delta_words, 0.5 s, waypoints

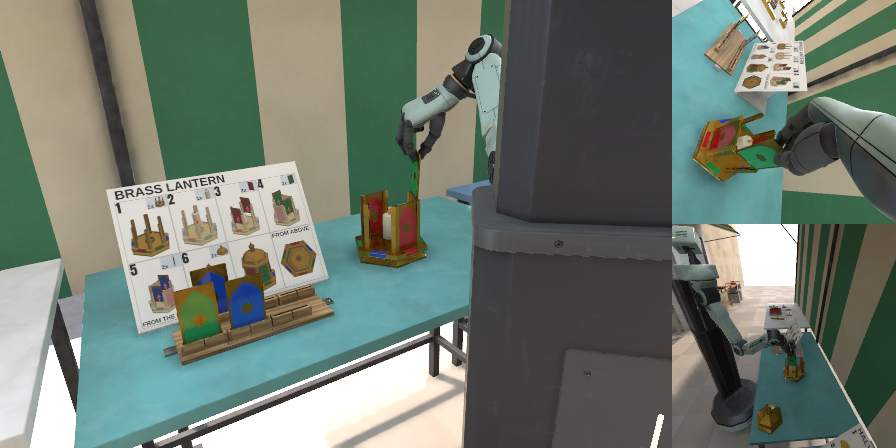R 188 193 1050, -9 91 40, -99 -4 -12, 0, tips 20 47 149, 31 66 150, 9 65 150, -13 51 68. Base. Camera 1240, -2 33 94, 100 6 0

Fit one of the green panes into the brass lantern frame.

R left 1 down 8 away 1 tipnear 2 tipright 1t501511496i499496499m499494497r500499500 B500500500
